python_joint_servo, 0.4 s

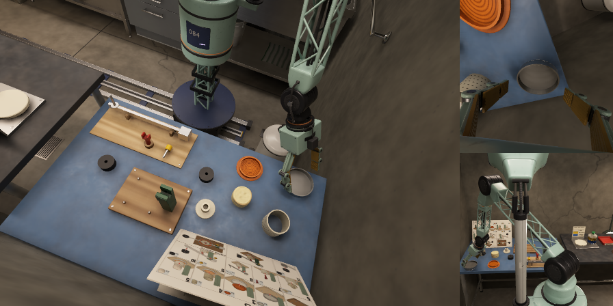R joints -44 55 109 -22 -17 11, 658 659 51, 30 45 -84, -83 56 0, 146. Torso joints 224. Camera 1091 401 830, -48 -4 -88, -33 94 13
arm.servo_j([-0.766, 0.967, 1.899, -0.390, -0.304, 0.191])
arm.gripper.move(0.146)
torso.move(0.224)

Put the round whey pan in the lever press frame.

arm.servo_j([-0.766, 1.015, 1.876, -0.385, -0.336, 0.179])
